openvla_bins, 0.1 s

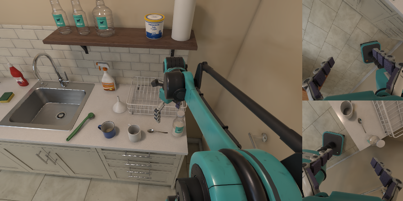R 78 63 726, 0 70 71, 76 -46 45, 116. L -669 293 507, 0 70 71, 76 -46 45, 116. Camera 914, 0 -70 -71

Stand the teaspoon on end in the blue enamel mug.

128 129 129 128 128 128 255 128 128 128 128 128 128 255
